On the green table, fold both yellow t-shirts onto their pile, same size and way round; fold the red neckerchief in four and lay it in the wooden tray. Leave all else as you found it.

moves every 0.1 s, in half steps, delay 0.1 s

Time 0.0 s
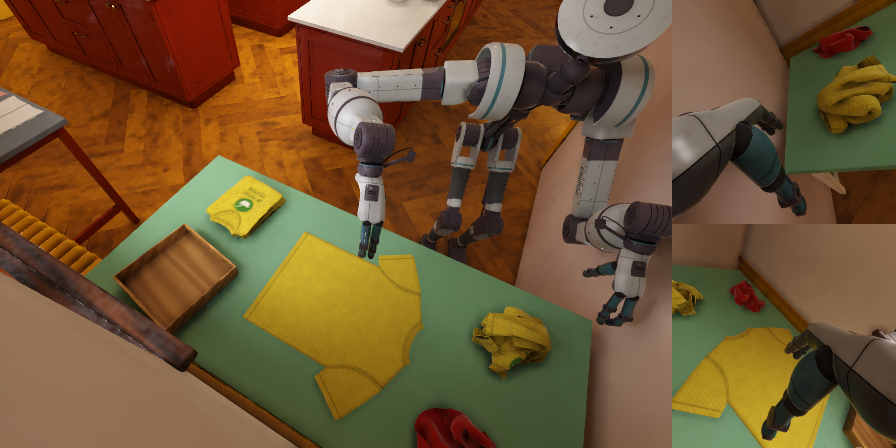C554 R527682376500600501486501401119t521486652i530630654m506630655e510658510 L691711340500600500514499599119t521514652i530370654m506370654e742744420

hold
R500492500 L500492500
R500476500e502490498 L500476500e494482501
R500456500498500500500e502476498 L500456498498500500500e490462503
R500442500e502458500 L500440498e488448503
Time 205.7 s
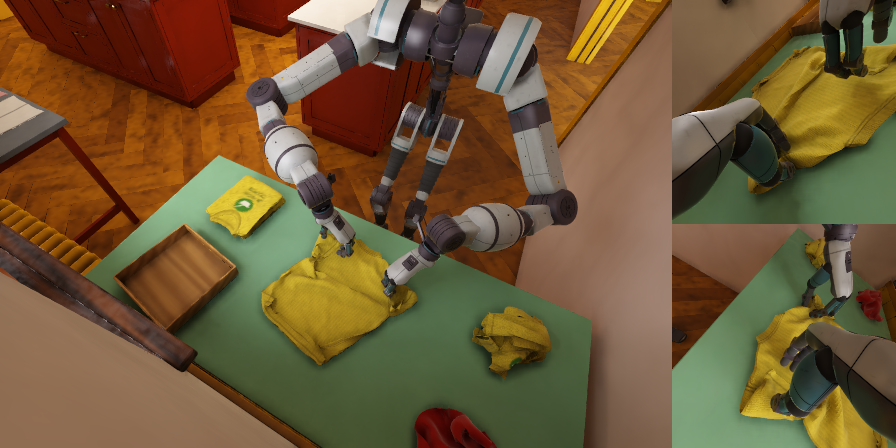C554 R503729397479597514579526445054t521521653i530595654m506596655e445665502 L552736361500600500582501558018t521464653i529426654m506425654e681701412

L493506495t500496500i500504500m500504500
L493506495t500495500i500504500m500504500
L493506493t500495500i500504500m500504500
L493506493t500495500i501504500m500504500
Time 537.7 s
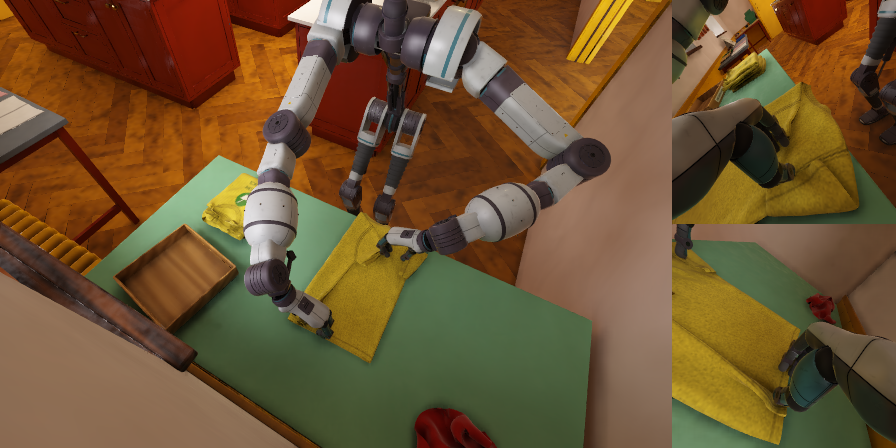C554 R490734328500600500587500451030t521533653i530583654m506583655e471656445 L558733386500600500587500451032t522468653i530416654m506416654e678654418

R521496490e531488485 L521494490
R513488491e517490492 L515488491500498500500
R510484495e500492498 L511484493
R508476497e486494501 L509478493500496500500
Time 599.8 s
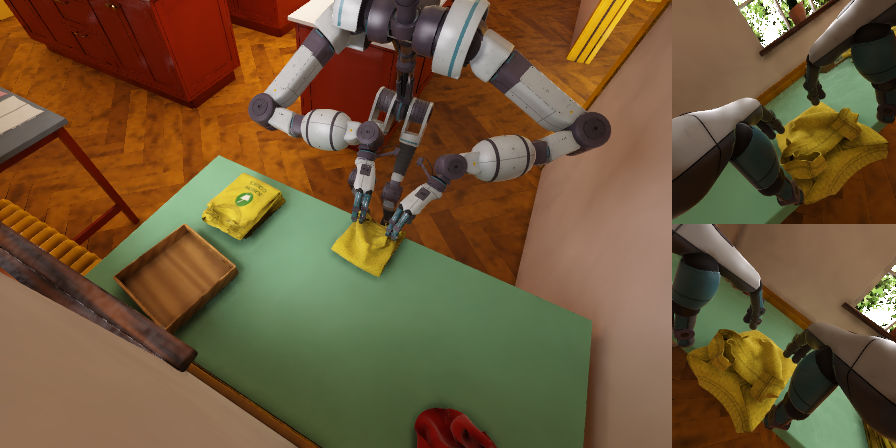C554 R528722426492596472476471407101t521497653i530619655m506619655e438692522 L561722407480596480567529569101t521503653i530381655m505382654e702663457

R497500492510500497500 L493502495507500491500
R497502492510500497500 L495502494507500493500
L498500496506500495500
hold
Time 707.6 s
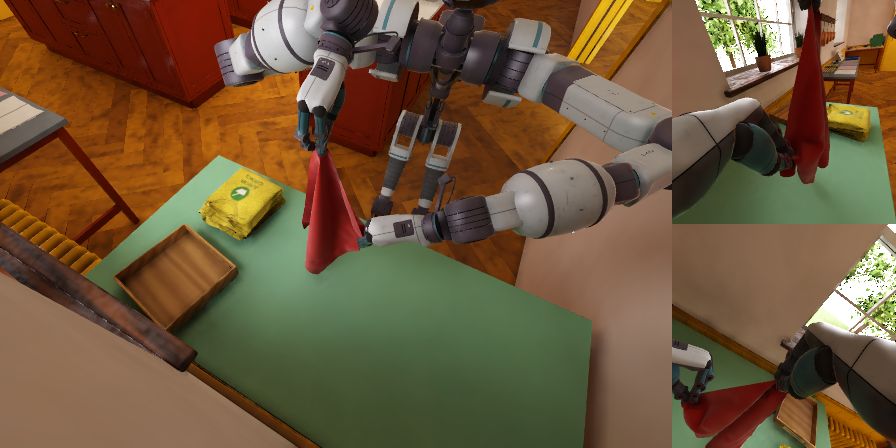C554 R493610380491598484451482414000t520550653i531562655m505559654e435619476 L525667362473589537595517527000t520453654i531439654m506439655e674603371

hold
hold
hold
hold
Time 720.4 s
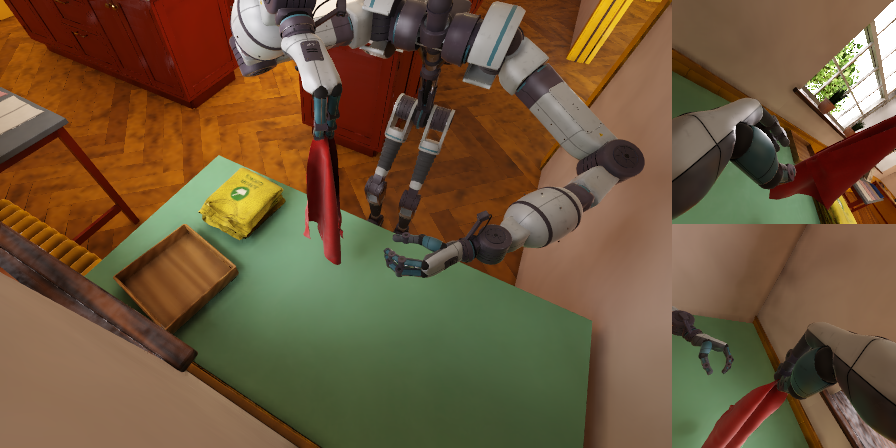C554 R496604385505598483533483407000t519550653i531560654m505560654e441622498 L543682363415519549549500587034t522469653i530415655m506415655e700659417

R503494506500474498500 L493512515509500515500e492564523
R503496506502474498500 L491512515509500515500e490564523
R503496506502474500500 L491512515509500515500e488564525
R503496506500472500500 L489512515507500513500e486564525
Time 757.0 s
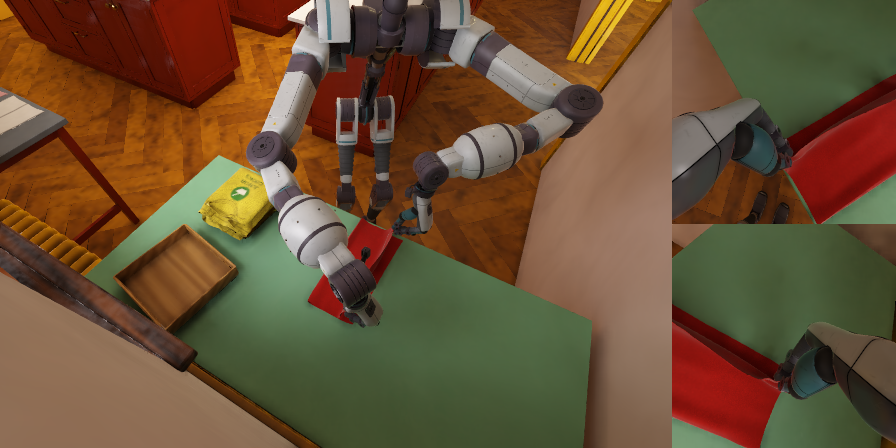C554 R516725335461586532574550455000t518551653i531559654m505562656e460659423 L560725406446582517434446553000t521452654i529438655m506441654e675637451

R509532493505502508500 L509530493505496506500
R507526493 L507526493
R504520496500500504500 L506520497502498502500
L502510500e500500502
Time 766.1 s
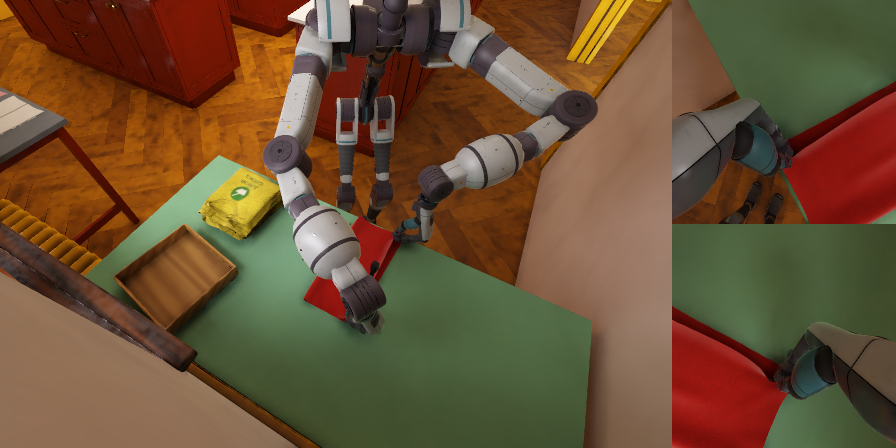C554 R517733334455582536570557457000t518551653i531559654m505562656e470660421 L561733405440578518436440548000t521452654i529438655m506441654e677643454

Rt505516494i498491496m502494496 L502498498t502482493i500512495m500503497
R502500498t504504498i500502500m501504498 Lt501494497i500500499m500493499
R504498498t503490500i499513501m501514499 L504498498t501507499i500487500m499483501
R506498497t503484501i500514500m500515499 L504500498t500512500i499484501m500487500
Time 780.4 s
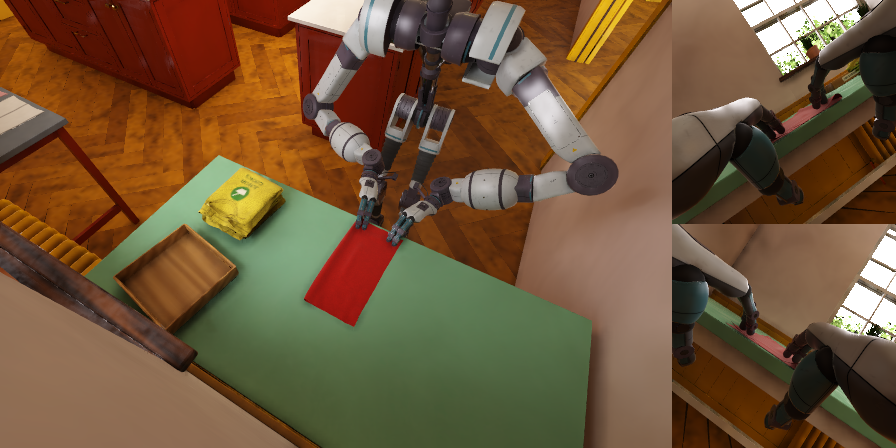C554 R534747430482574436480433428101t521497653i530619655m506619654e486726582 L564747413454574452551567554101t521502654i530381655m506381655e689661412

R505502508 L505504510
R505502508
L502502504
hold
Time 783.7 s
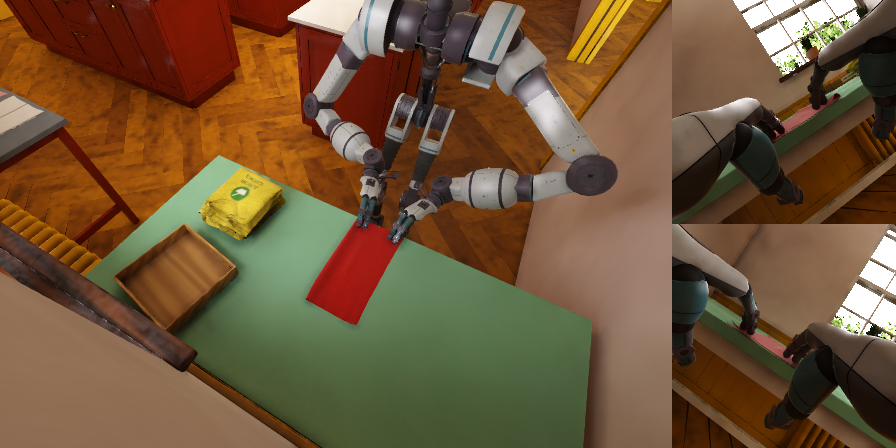C554 R534747432482574436480433428101t521497653i530619655m506619654e487727583 L564747415454574451551567554101t521502654i529381655m505381654e690661413

hold
hold
hold
Lm500502500
hold
Lm499502500
Li499501501
hold
hold
hold
hold
Li500502500
hold
hold
Li501502500m501502500
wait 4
R500502500
Lm500502500
R502504504 L502502504
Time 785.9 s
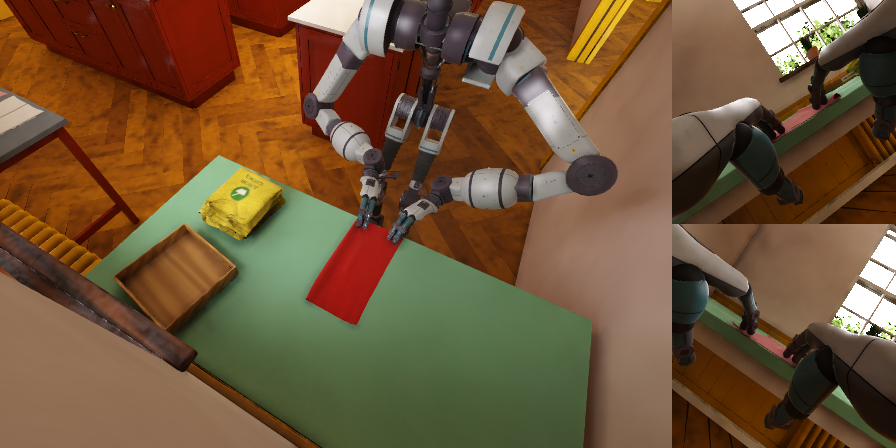C554 R534747432482574436480433428101t521497653i530619655m506619654e487727584 L564747415454574451551567554100t521502654i530382655m506381654e690661413

R505504508 L505502508i499501500
R507504509 L507504509
R507502509 L507504511m499502500
R505502510i500499500 L507502511
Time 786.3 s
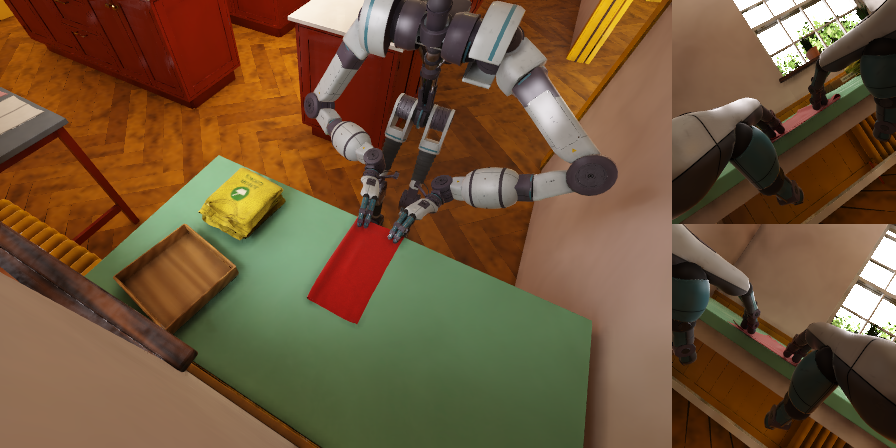C554 R536748433482574435480433429102t521497653i530620655m506620654e488727585 L565747416454574451551567554101t521502654i530381654m506381654e690662413

R505502510m500499500 L505502510
R505502510i500498500 L505502510m500503501
R507502509m500498500 L505502510
R505502510 L507502511
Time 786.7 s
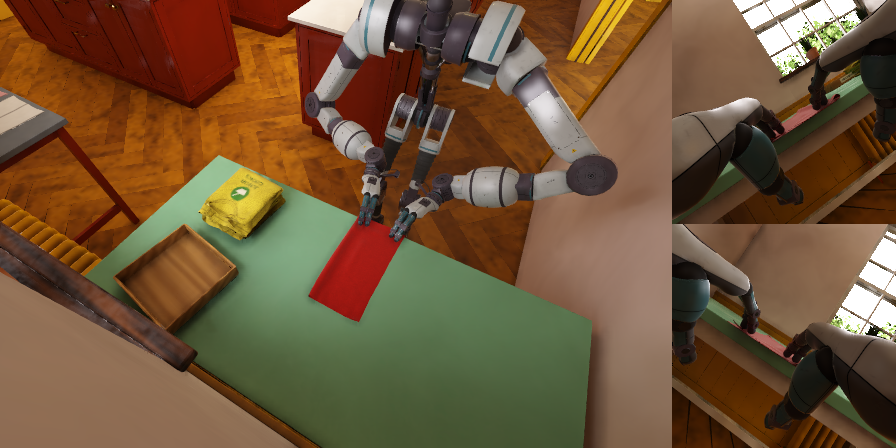C554 R537748435482574435480433429102t521497653i530619654m506620654e488727587 L566747418454574451551567554101t521502654i529381654m505381655e691662414

R505502510 L507504509
R505502510 L507502509i501502501
R507502509i501497501 L507502509m501504500
R505502510m500498501 L507504509
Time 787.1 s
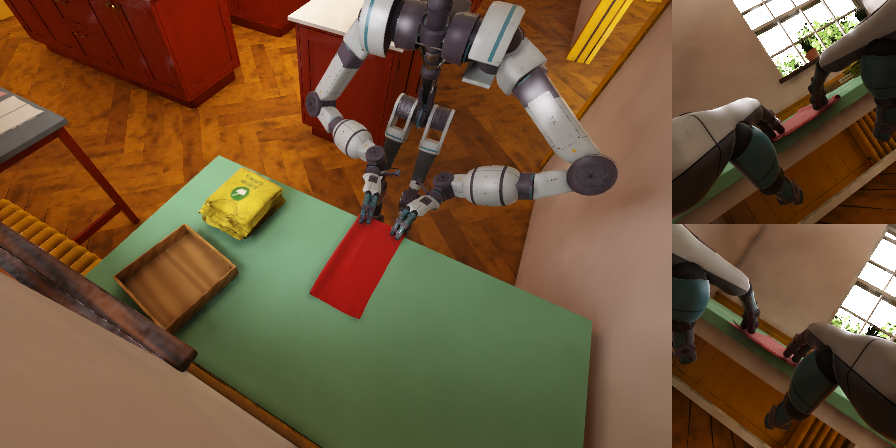C554 R538748437482574435480433429102t521497653i530619654m506619654e489727588 L568747420454574451551567554101t521502654i530381655m505381655e692663415

R505502508 L505504508
R503504506m500498501
L502504502
Ri500497500
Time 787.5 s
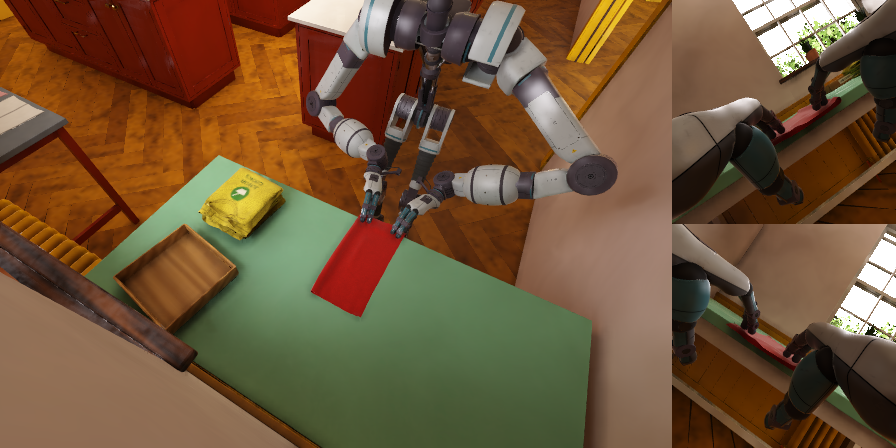C554 R538748439482574435480433429102t521497653i530619655m506620655e489727590 L568747421454574451551567554101t521502654i530381655m506381655e692663415

Rm500497500 Li499503500
hold
Rm500496499
hold
Ri499497501 Lm500504500
hold
hold
hold
Ri500497500 Li500502500
Rm501498501
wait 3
Rm500498500
hold
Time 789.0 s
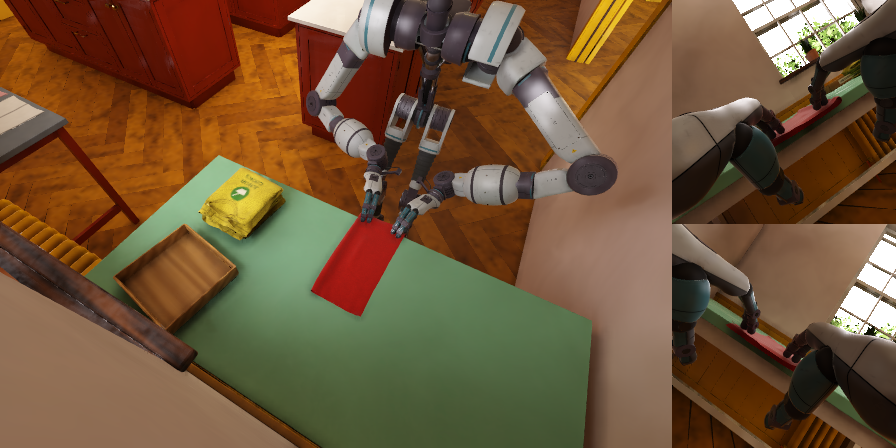C554 R538748439482574435480432429101t521497653i530618654m506618654e489727590 L568747422453574451551567554100t521502654i530382655m505382654e692663415

Li501502501m499503500
Rm499498500
hold
Li500502500
hold
Lm500503500
Rm500499501
hold
Lm501503500
Ri500498501m500498500
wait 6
Li499502501
Ri500497500
Rm500498499
hold
hold
Li500502500m500502501
hold
hold
Rm500499501
Ri501497500 Li500502500
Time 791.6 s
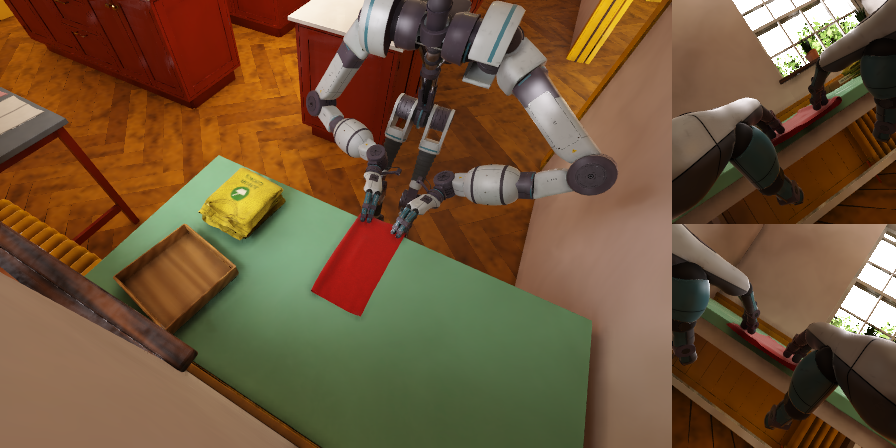C554 R538748439482574435480433429101t521497653i530619655m506619655e489727590 L568747422453574451551567554100t521502654i530382654m506381655e692663415

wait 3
Ri500498501
hold
Lm499503500
hold
hold
R500504500i499498500 L502504500m500502500
R502504502 L502504504
R502504504 L505504506
R502502504
Ri500497501
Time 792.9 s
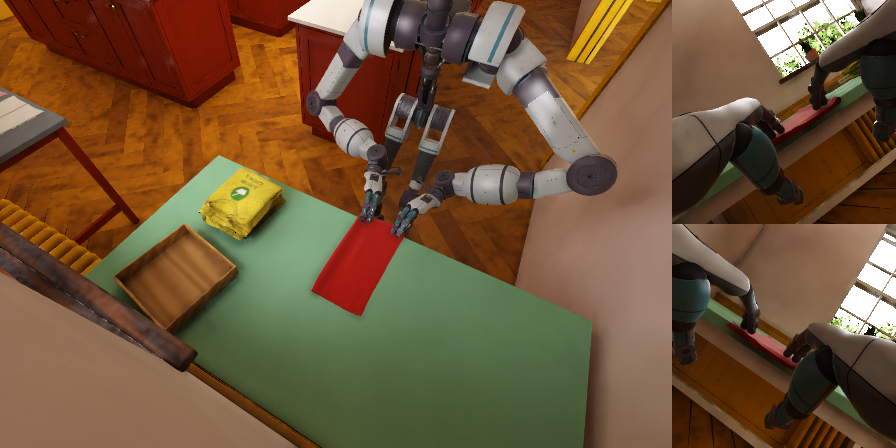C554 R539748439482574435480433429102t521497653i529619654m506619655e490727590 L569747422454574451551567554101t521502654i530381654m505381654e693664415

R500502502m500497500 Li501502501
hold
Lm501503500
Li500502500
hold
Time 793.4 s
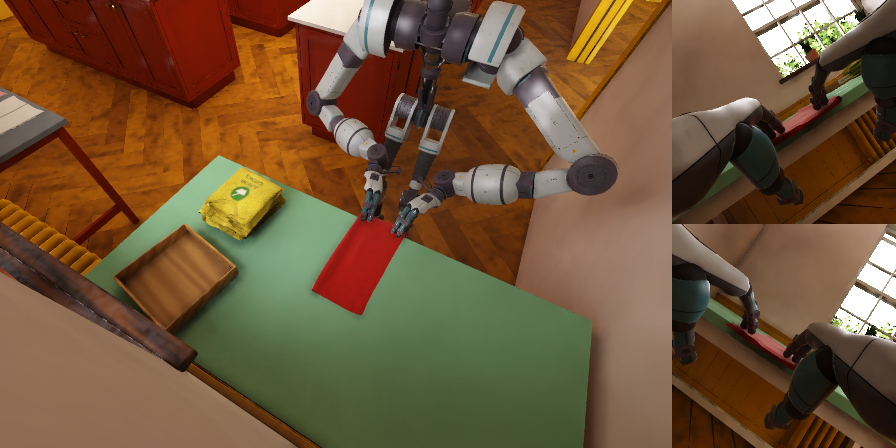C554 R539748440482574435480433429101t521497653i529619655m506619654e490727590 L569747422454574451551567554101t521502654i530381655m506381654e693663416

Ri501497500 Lm500503500
Rm501497500 L500502502
hold
Li500502500
Rm500498500 Lm500503500
hold
R500502498500500500500t501503500i500495500m499496500 L500502500500500500500t500499499i500505500m500505500
R498500496498500500500t501506500i500492500m499493500 L500498498498500500500t500495499i500508500m500508500
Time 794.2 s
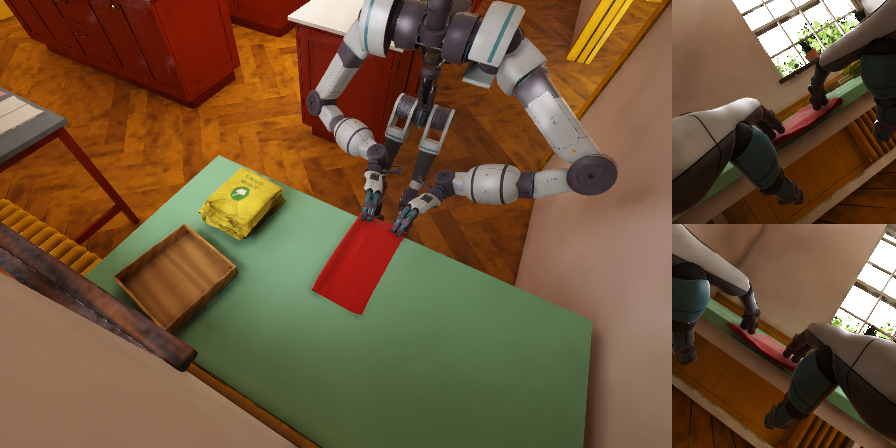C554 R539747440482574435480432429100t521498653i530617654m506618654e490727591 L569747423454574451551567554099t521502654i530382654m506382654e693664416

R498496496496500500500t500509500i500489500m500490500 L498496498496500502500t500492499i500510500m500510500
R496494496494500501500t500510500i500488500m500488500 L498494496496500504500t500490500i500512500m500512500
R495496494494500503500t500511500i500488500m500488500 L498494496496500504500t500489500i499512500m500512500
R495498494492500503500t500510500i500488500m500488500 L497496494494500505500t500489500i499512500m500512500
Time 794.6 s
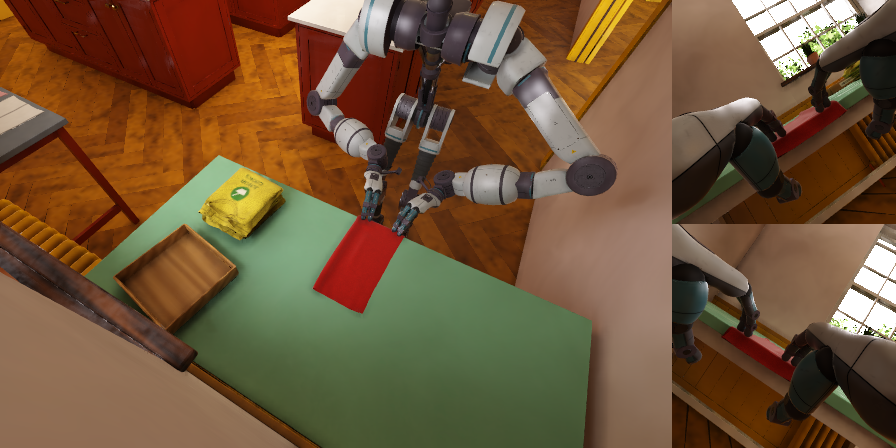C554 R539746439481571432481430432077t521509653i530605654m506607654e490727591 L568746422452571449549570552077t521492653i530394654m506393654e693664416

R495500492492500503500t500510500i500488500m500488500 L497500494494500505500t500488500i500512500m500512500
R495500494492500501500t500509500i500488500m500488500 L497502492493500507500t500489500i500512500m500512500
R495502492492500503500t500509500i499488500m500501500 L497502492495500507500t500490500i500512500m500499500
R495504494492500503500t500509500i499488500 L497502492495500507500t500491500i500510500e490506497
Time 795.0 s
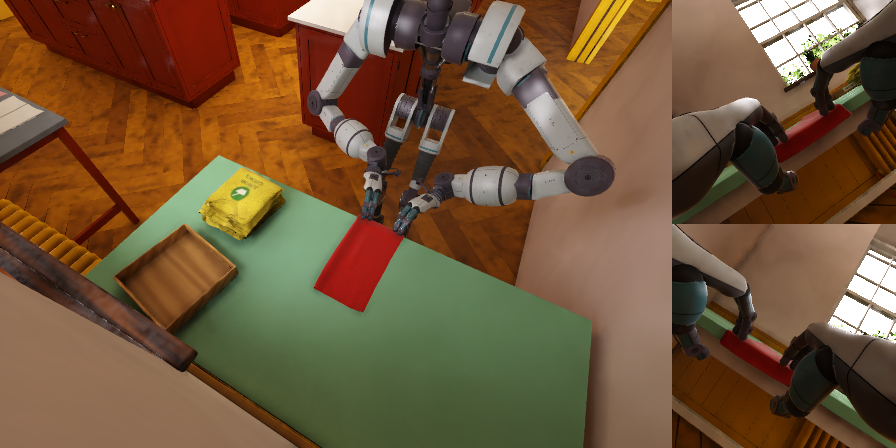C554 R538745437480566428482425436055t521521654i530593655m506599655e491727591 L567745421449566446546575548053t521478653i530408654m506401655e692666416

R495502492492500503500t500509500i500495500 L497502492495500507500t500491500i500504500
R495502492492500501500t500508500i500494500 L495500492493500507500i500504500
R495500492490500501500t500502499i500497499m499495500 L495500494493500507500t500500499m500504500
R495500492490500503500t500499500i500499500m499499500 L495496494493500507500t500502500i500500501m500501500
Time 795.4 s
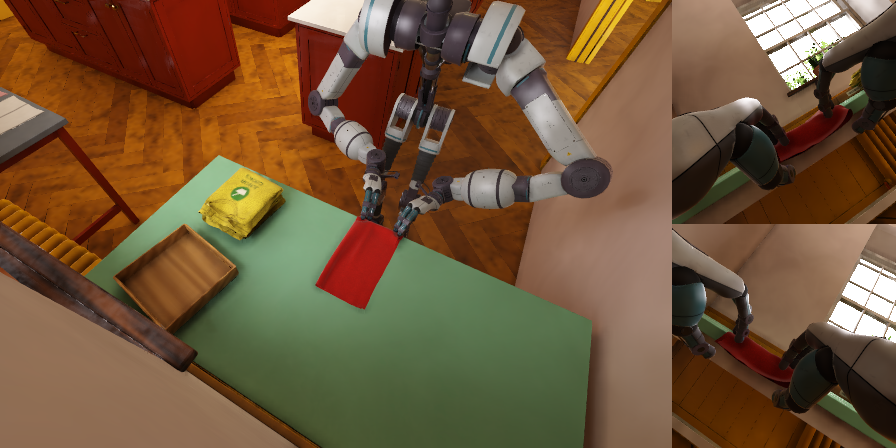C554 R537745436479561424484421441043t522530653i530585655m506602654e492727592 L567745420445561443543579544043t522470653i530415654m506398654e690667416

R495498492490500503500t500502500i500499500m500496500e497500492 L497496492495498507500t500499500i500501500m500504500
R495498492492500503500m500494500 L497498492495498507500t500498501m500506500
R495498492492500503500t500503500m500491500 L497498492495500507500m500510500
R495496492494502503500m500489500 L497498492494500505500t500498500m500511500
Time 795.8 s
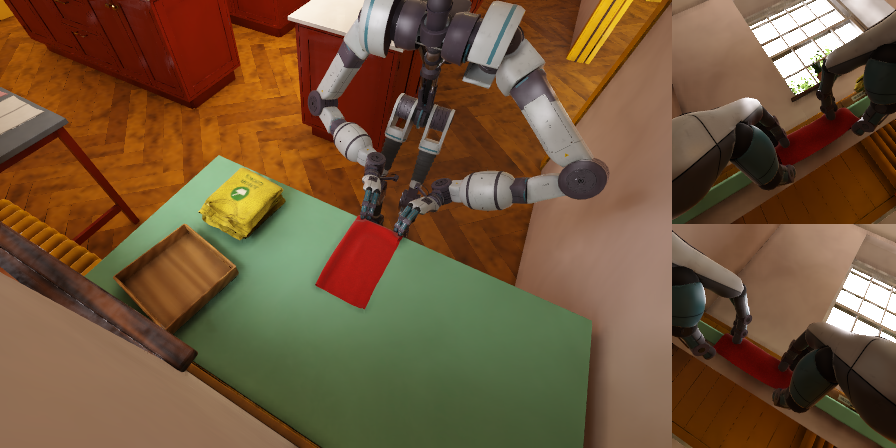C554 R537744435478556420486417446036t522531653i530581654m506594654e491727591 L566744419443557440539582541038t522470653i530418654m506405654e690669416

R495496492494502501500i500502501m500497500 L495498492494500505500t500499500i500498501m500503500
R495496492t500508498i500498500m500500499 L495498494t500492498i500505499
R498498496498500500500t501514497i500491498m500500499 L496498496t501485497i500511498m500501499
R498496496498500500500 L498496496498500500500t500501500i500499500m500504500
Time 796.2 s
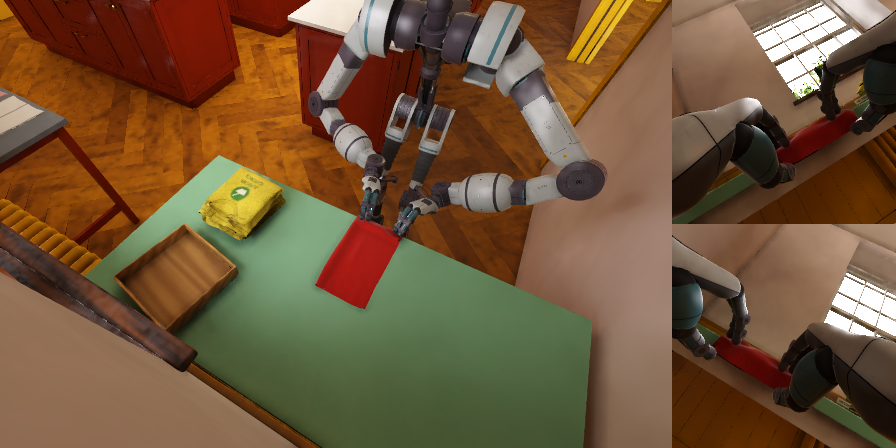C554 R536743434477554419486416448027t522538652i530579654m506591654e492728590 L565743417442554439537584539027t522463652i530420654m506409654e689669416

R498498496498500500500t501507499m500498500 L498498496498500502500
R497498494498500500500t500501500i500498500 L498498496498500502500m500504500
R497498494498500502500t499497501i500500501 L498496496498500502500t500497500i500503500m499500500
R496498496496500502500t499496501i500501501 L498496496t501489498i500508499m500501499
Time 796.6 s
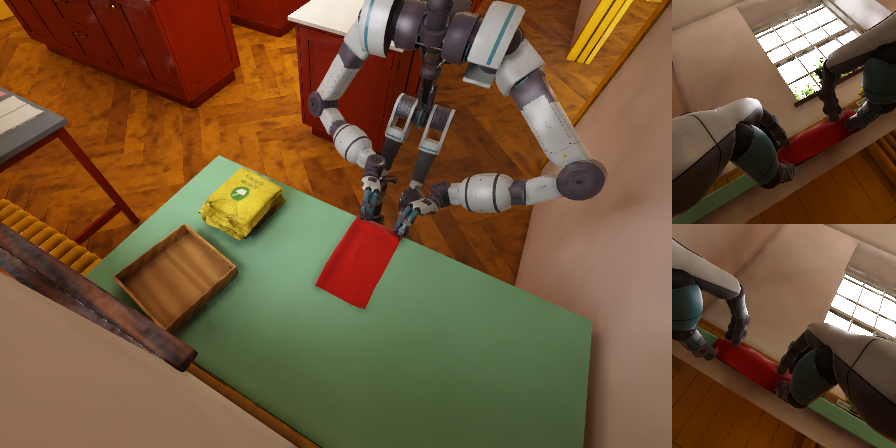C554 R536742433477552418486415450018t522544651i530575653m506589654e492728590 L565742417441552438536585538031t522467653i530417654m506414654e689669416

R496496496t499496501i500502501 L498496496498500502500t501487497i500509498
R498496496498500500500t500496501 L498496496t500494499i500504499
R499496494498500500500t500497501 Lt500501500
Rt500497501 L500498498t499505502i500497501m500499501
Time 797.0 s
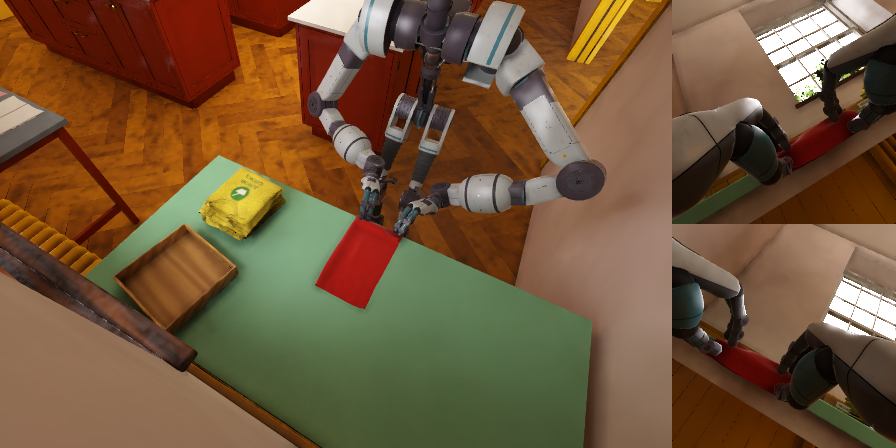C554 R535741432477551417487414451023t522539652i530576654m506589654e491728589 L564741416441551438535586537017t522457651i530425653m506414653e689669416

Ri500501501
Rm500501501 Lt500504501
Ri500501500 Li500499501
Lm500501500
Rm500499500
Lt500501501
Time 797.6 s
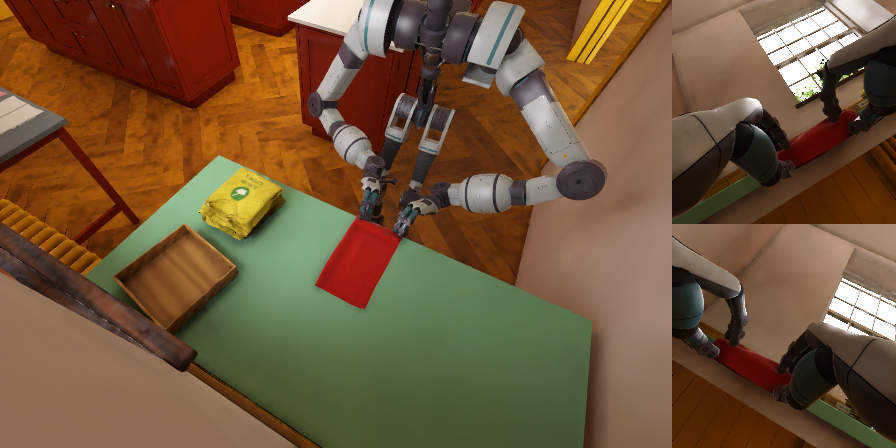C554 R535741432477550417487414452026t522537653i530578654m506589655e491728589 L565741416441551438535586537024t522463653i530422654m506414654e689669416

Rt500499500 Li500499500m500499500
R498496502t500491502i500509502m500507501 L500496500498500502500t499510502i500490502m500492501
R498492504t500474502i500526502m500519501 L500492502t499525501i500474501m500480501e494500497
R501490506t500465500i500534500m500520500 L500492504498498502500t500534500i500466500m500478501
R505492506t500471498i500529498m500520499 L500494504t500528499i500472499m500480500
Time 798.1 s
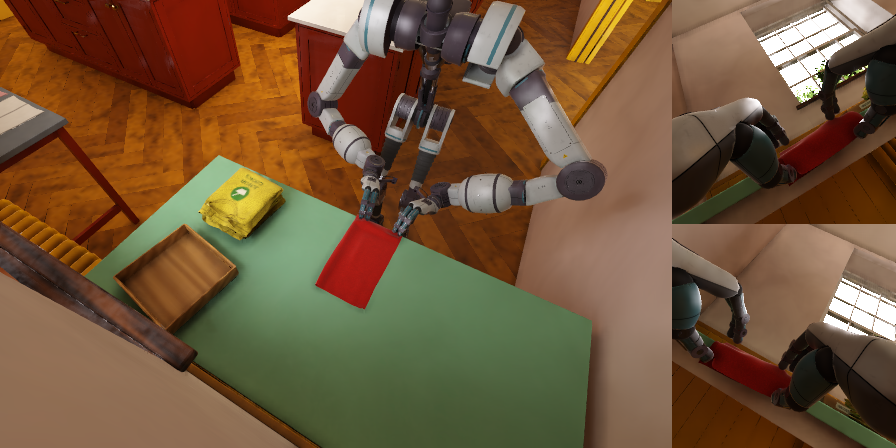C554 R535740433477550417487414451067t521515655i530601656m506605656e491728590 L565740416440550437534587536066t521485655i530399656m506397656e688669415

R505496506t500484498m500512499 L503496506m500486499
R505498506 L505498506498500500500t500506499i500495499
R503502506498500500500 L505502506
R503502506496500500500 L502504504498500502500
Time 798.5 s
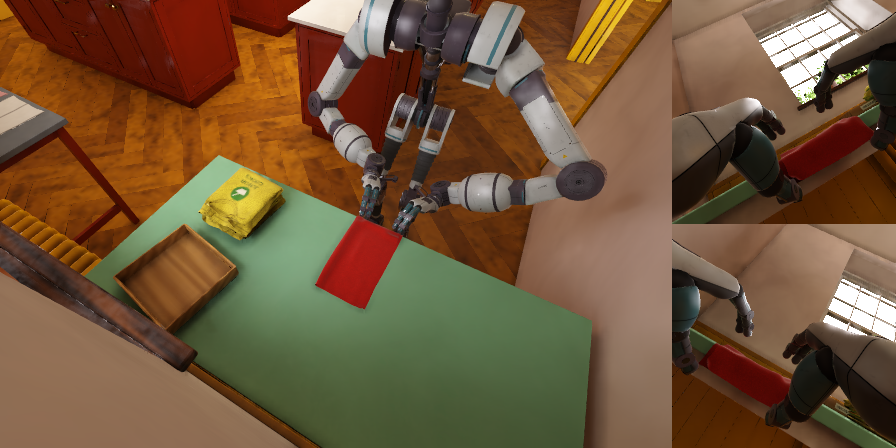C554 R536739434477550416487413452097t521499653i530616654m506616655e491728590 L565739417440549436534587536096t521500653i530384655m506383655e689670416

R502506504496500500500 L502504504498500502500
R502504504 L502504504496500502500
R502504504496500502500 L505504506
R503504506 L503504506498500502500
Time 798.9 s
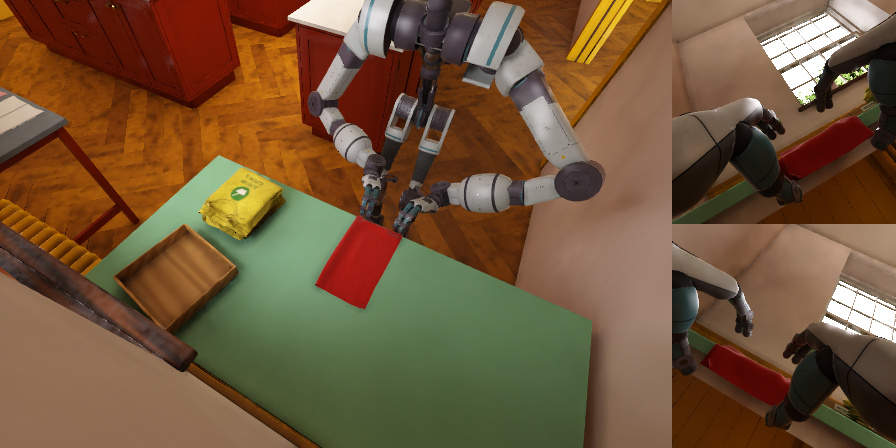C554 R536740435477548415487412454097t521499653i530616654m506616655e491727591 L566740418440547436533588534096t521500653i530384655m506383655e688671416

R503506506496500500500 L503504506498500502500
R505504506 L502506504498500504500
R502506502496500500500 L502506502496500502500
R502506500496500502500 L500506500496500502500
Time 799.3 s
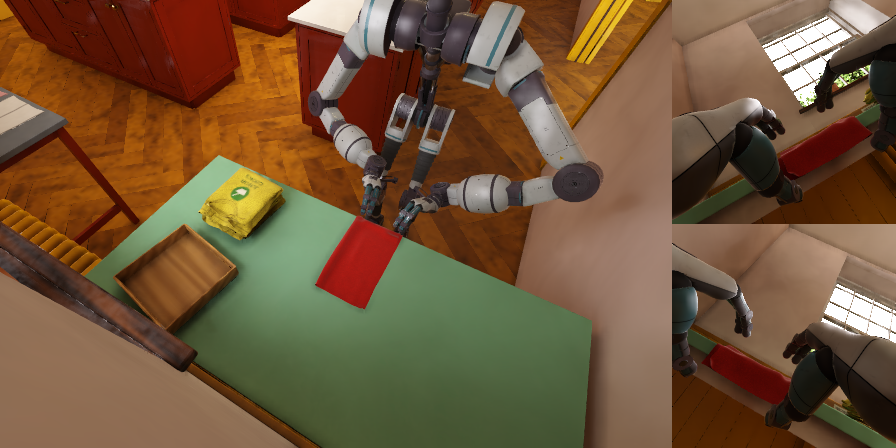C554 R537741436477546414487411456097t521499653i530616654m506616655e492727591 L566741419439545435531589533096t521500653i530384655m506383655e688672417

R500506498496500502500 L498506498496500502500
R500506496496500500500 L498506498498500504500
R498506496496500500500 L498506496498500504500
R498506496496500500500 L498506496496500502500
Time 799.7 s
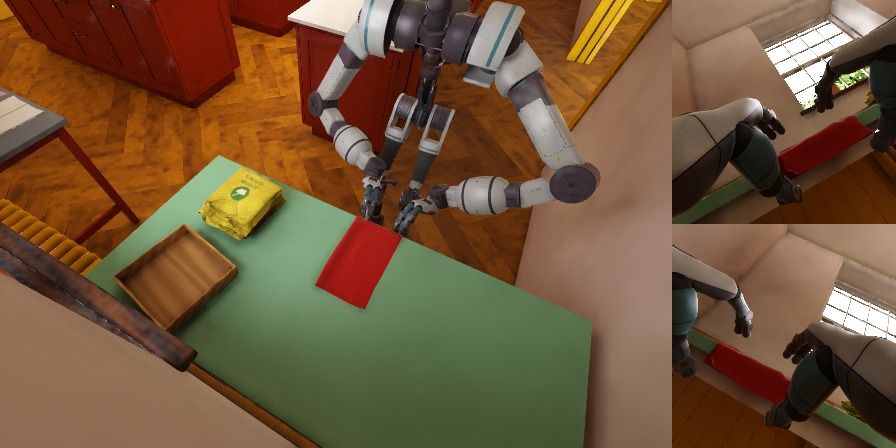C554 R537742435476543413488410459097t521499653i530616654m506616655e492728590 L566742419438542434529591531096t521500653i530384655m506383655e687674417

R498506496496500502500 L498506498496500502500
R498506496496500502500 L498506498496500502500
R498506496496500500500 L498506498498500502500
R500504498496500500500 L498506498498500502500
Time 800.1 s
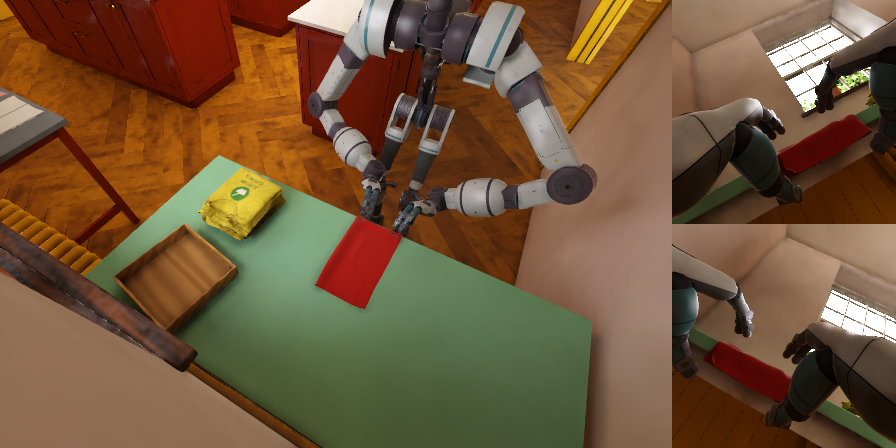C554 R536743434476540412489408461097t521499653i530616654m506616655e491728589 L565743418437540433527592529096t521500653i530384655m506383655e685676417

R500506496496500502500 L498506498496500502500
R500506498496500502500 L500506498496500502500
L500504498498500502500
R500502500
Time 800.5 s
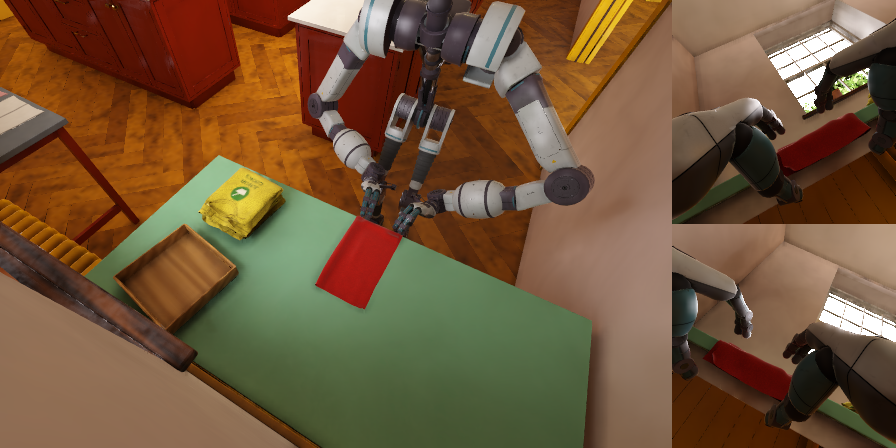C554 R536744434475538411490407464097t521499653i530616654m506616655e491728588 L565744418436537433526593527096t521500653i530384655m506383655e684677417

hold
hold
R496504500494502501500t500505500i500495500m500497500 L496502498496500504500t500496500i500504500m500503500
R494508503490502501500t500508500i500491500m500493500 L494506499493500507500t500493500i500507500m500507500
R492510501488500503500t500511500i500493500m500490500 L494510499491500509500t500490500i500510500m500510500e493524513
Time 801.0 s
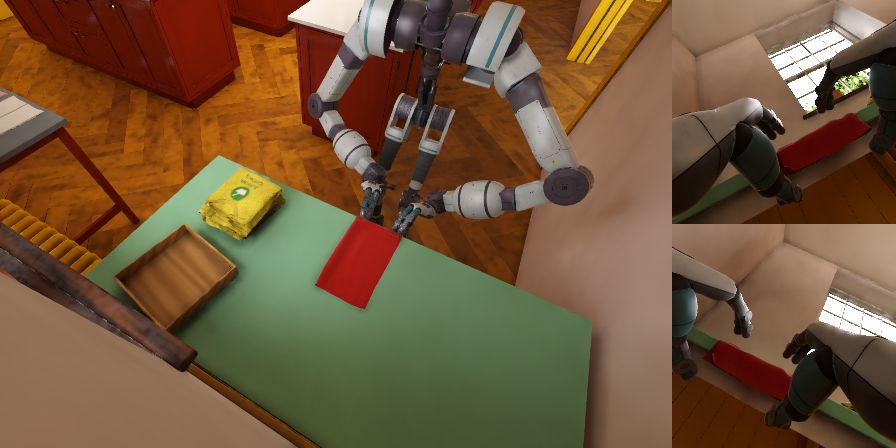C554 R536744434475536410490407466093t521502653i530614654m506615655e491728587 L565744417436535432524594526093t521498653i530386654m506384655e683679417

R492506499488500503500t500506500i500493500m500495500 L496508498491500509500t500495500i500506500m500505500e500526518
R492506499488500505500t500505500m500495500 L496506500493500509500t500496500i500505500m500505500
R494508501488500503500m500499500 L494506501493500509500t500499500i500502500m500501500
R494508499488500503500t500509500i500494500m500497499 L494506499491500509500t500493500i500505500m500503500
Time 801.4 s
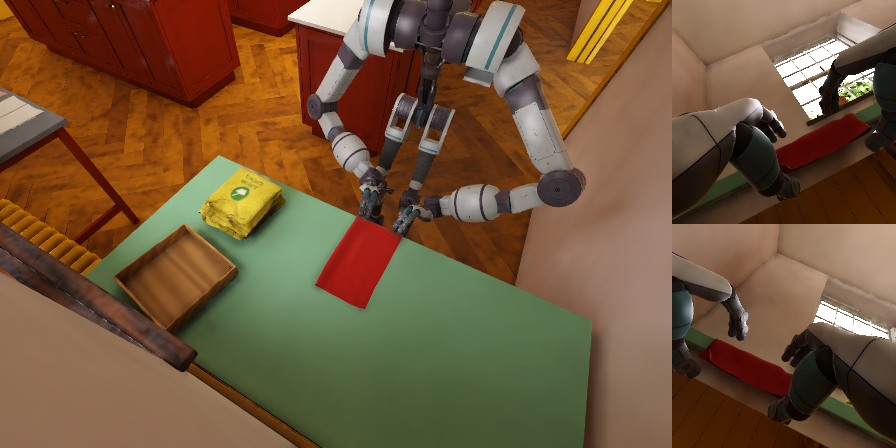C554 R534745434474527407493404474076t522510653i530606654m506607655e490728585 L564745417434527430518596520077t521491653i530394654m506393655e681683420

R494508497488500503500t500501500i500499500m500498500 L494508499491500507500t500498500i500501500
R492504495490500503500 L493504495493500507500t500496500i500503500m500502500
R491502491492500503500 L491500491494500505500t500501500i500499500
R491500489 L491500487496500504500
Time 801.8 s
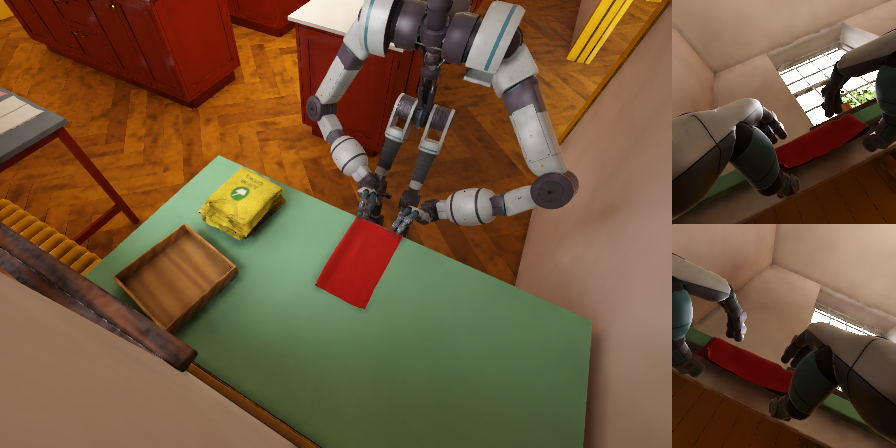C554 R533746433474520406494402481071t521513653i530604654m506605654e490728582 L562746417432520429513598515071t521487653i530397654m506395655e679686420

R491502487496500500500 L491502487496500502500
R491502487496500500500 L493502489496500502500
R493502487494500503500 L493502489496500502500
R493502489 L491502489496500504500
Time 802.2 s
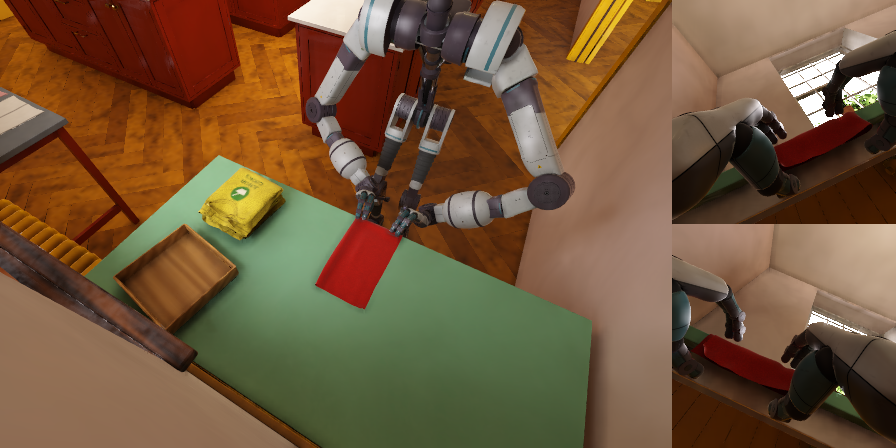C554 R531746431474517405495401484072t521512653i530604654m506604655e489729579 L560746414432516429512599512072t521488653i530396654m506395655e677687420

R491500489496500500500 L491500489
R493494493 L493496493498500502500
R498490496498500500500 L498490496
R500488500 L500486500
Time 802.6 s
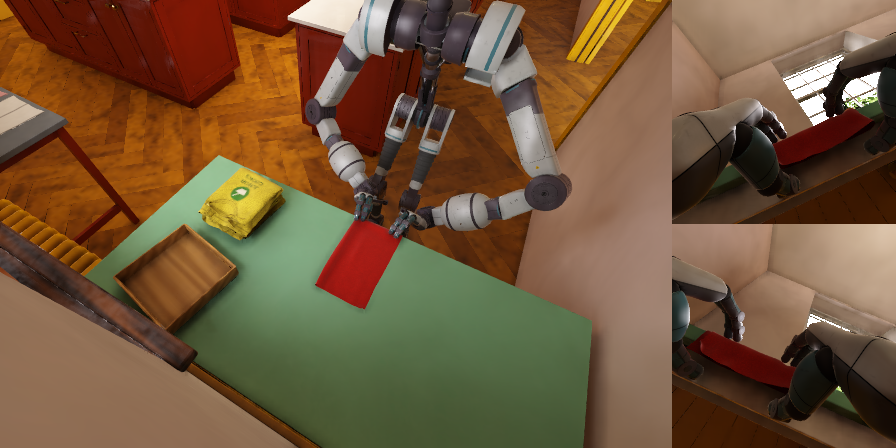C554 R530745429474514405496401487072t521512653i530604654m506604655e489729577 L559746412432514428509599510072t521488653i530396654m506395655e676687420

R500488502 L500486500
R500490502
L500498500
hold
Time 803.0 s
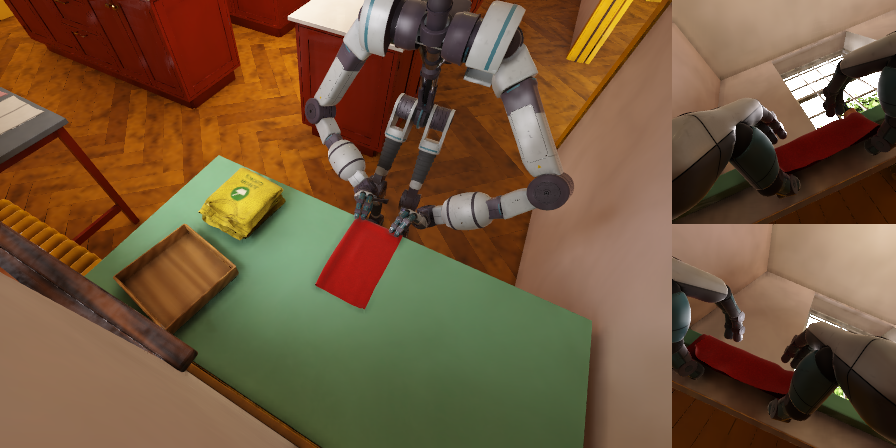C554 R530743429474514405496401487072t521512653i530604654m506604655e489728578 L559743412432514428510599510072t521488653i530396654m506395655e676686420

hold
R500498500 L500496502
R500494500500500502500 L500494504500498500500
R500492500 L502490504e499494494
R502492502 L502492504
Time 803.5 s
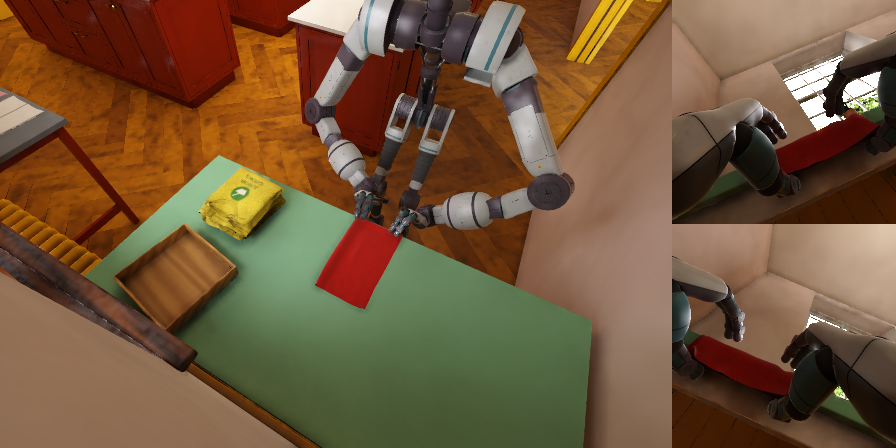C554 R530743429473514405497401487072t521512653i530604654m506604655e488728578 L559743412432514428509599510072t521488653i530396654m506395655e677686420

R505492506 L502492504
R505492510 L505494508
R505494512 L507494511
R507496511 L507496511
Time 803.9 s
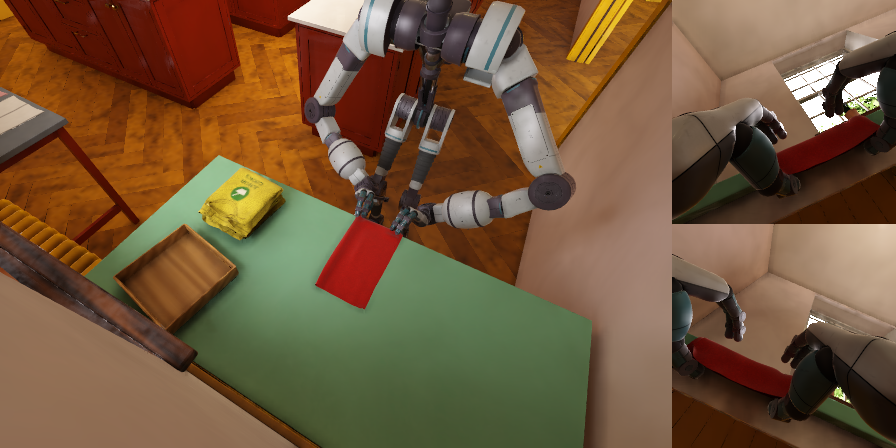C554 R531741430473514405497401487072t521512653i530604654m506604655e488728579 L560741414432514428509599510072t521488653i530396654m506395655e677685419

R507496511 L507496511
R507494511 L507496511
R505492512 L507492511
R507490511 L507490511e517500511
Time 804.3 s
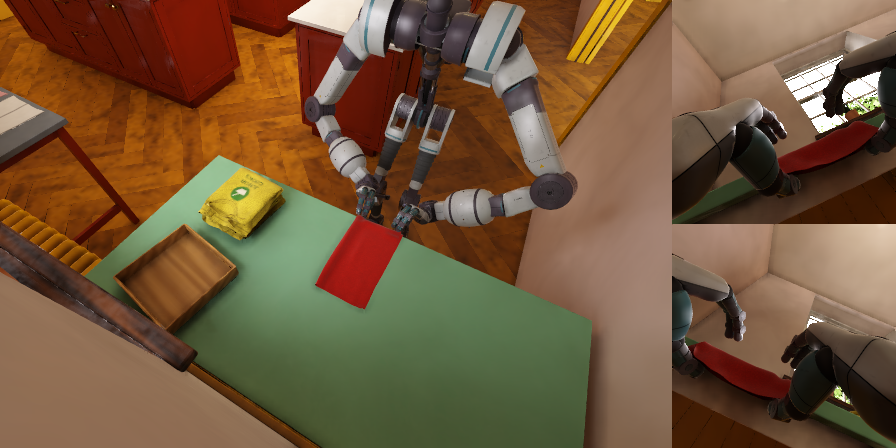C554 R532740432473514405497401487072t521512653i530604654m506604655e488728581 L561740416432514428510599510072t521488653i530396654m506395655e679685420

R505490512 L507490511e523502514
R507490511 L507490511e523504516
R507490509 L505490510
R505488508 L505486508
